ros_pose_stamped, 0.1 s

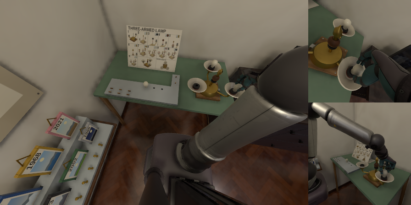R 468 -284 942, 0 -1 -100, 99 -17 0, 39, tips 15 20 124, 24 74 125, 6 74 125, -10 41 59, -22 40 54. Base. Camera 7 162 1427, 49 7 -87, 14 -99 0
pose: {position: {x: 0.4680, y: -0.2841, z: 0.9417}, orientation: {x: 0.764, y: 0.645, z: -0.002, w: 0.004}}
gripper: {position: 0.0392}
thumb: {thumb_x: 0.0151, thumb_y: 0.0200, thumb_z: 0.1244}
index: {index_x: 0.0241, index_y: 0.0741, index_z: 0.1254}
middle: {middle_x: 0.0063, middle_y: 0.0743, middle_z: 0.1254}
ring: {ring_x: -0.0099, ring_y: 0.0412, ring_z: 0.0593}
little: {little_x: -0.0220, little_y: 0.0405, little_z: 0.0541}
base: {forward: 0.0000, left: 0.0000, turn_left: 0.000}

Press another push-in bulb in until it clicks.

pose: {position: {x: 0.4680, y: -0.2844, z: 0.9491}, orientation: {x: 0.764, y: 0.645, z: -0.002, w: 0.004}}
gripper: {position: 0.0395}
thumb: {thumb_x: 0.0154, thumb_y: 0.0202, thumb_z: 0.1244}
index: {index_x: 0.0240, index_y: 0.0741, index_z: 0.1254}
middle: {middle_x: 0.0063, middle_y: 0.0748, middle_z: 0.1255}
ring: {ring_x: -0.0099, ring_y: 0.0407, ring_z: 0.0639}
little: {little_x: -0.0220, little_y: 0.0405, little_z: 0.0571}
base: {forward: 0.0001, left: 0.0001, turn_left: 0.000}
